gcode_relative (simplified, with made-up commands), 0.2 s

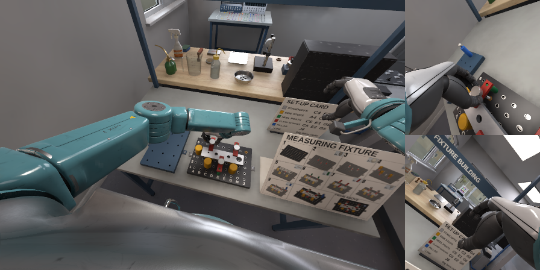R 502 -269 384, 56 0 -83, 83 0 56, 65, tips 15 6 125, 24 87 125, 7 87 126. L 471 65 103, -1 -1 -100, -25 -97 2, 23, tips 15 -26 125, 24 -65 125, 7 -64 126. Base. Head 14 53. Camera 97 18 659, 58 15 -80, 25 -97 0

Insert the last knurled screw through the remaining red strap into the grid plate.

T1 G91 G1 X0.0 Y0.0 Z0.0 A0.0 B0.0 C0.0 S66.0
T2 G91 G1 X0.3 Y0.2 Z-2.4 A0.0 B0.0 C0.0 S8.3
